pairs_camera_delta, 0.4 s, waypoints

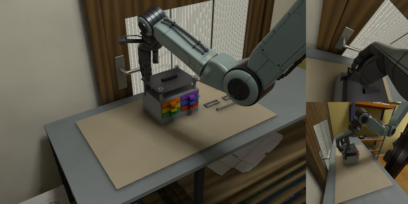R -22 -105 1097, 5 86 51, -11 -51 86, 13, tips 18 39 149, 32 72 150, 9 70 150, -13 52 67. Base. Camera 654, -6 -85 -53

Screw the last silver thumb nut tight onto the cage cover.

position x=-10 y=-3 z=+6 rotation rx=-0.6 ry=-3.6 rz=-2.4 grip=+3 thumb thumb_x=+0 thumb_y=-3 thumb_z=+0 index index_x=-1 index_y=+1 index_z=-1 middle middle_x=+0 middle_y=+2 middle_z=+0 ring ring_x=+0 ring_y=-1 ring_z=+3 | base forward=+0 left=+0 turn_left=+0.0
